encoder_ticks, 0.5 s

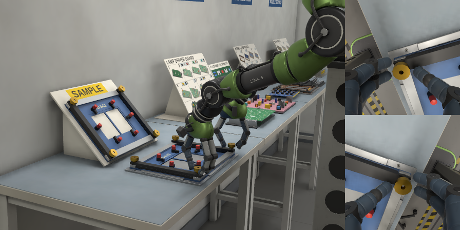R joints -33 -33 101 -9 -29 -166, 254 -118 41, 0 0 -100, -90 -43 0, 32, tips 0 -25 145, 12 24 147, -12 24 147. L joints -17 -35 102 8 -28 169, 255 159 41, -1 0 -100, 92 -39 -1, 32, tips 0 25 146, 12 -24 146, -12 -24 147. Torso joints 825. Base. Camera -228 1308 468, 43 -88 -22, -89 -45 3
1673,1673,3200,1940,1719,161,32,0,-25,145,12,24,147,-12,24,147,1849,1649,3210,2135,1733,3971,32,0,25,146,12,-24,146,-12,-24,147,825,0,0,2048

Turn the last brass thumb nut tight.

1647,1675,3199,1860,1702,275,19,0,-18,145,12,15,147,-12,17,147,1869,1650,3208,2207,1725,3865,17,0,17,146,12,-17,146,-12,-14,147,825,0,0,2048
